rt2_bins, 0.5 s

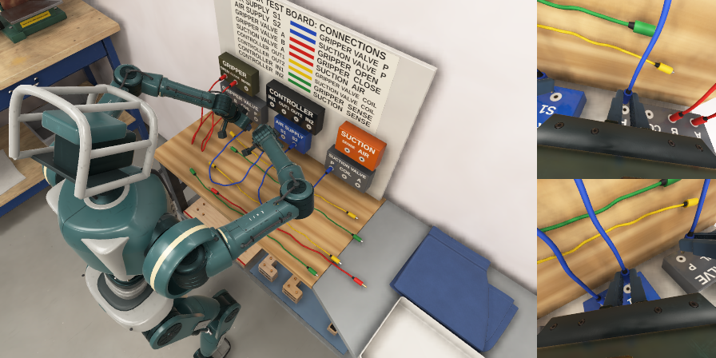R 613 12 80, 51 29 -81, 2 94 34, 13. L 616 143 79, 49 -1 -87, 3 100 0, 13. Base. Camera -83 -589 1105, 44 39 -81, 65 -76 -1

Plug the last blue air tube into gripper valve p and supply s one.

0 142 123 127 128 130 130 254 142 132 128 128 135 128 254 128 128 128
